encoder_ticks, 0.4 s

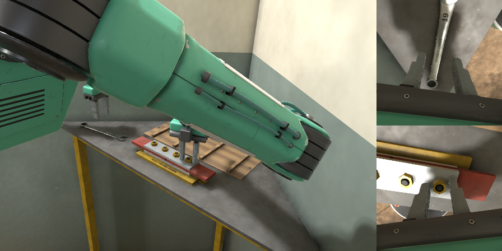R joints 54 26 -80 96 -123 87 48, 521 -72 913, -1 -1 -100, 34 -94 1, 29. L joints 68 61 -98 106 -109 68 -29, 507 343 933, 0 0 -100, -98 -20 0, 40. Torso joints 812. Base. Camera -83 -532 1403, 71 55 -45, 63 -78 4
2657,2345,1136,3145,648,3038,2599,29,2823,2737,938,3249,810,2818,1722,40,812,0,0,2048

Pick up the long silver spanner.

2730,2352,1039,3147,700,2975,2019,29,2823,2737,938,3249,810,2818,1722,40,812,0,0,2048
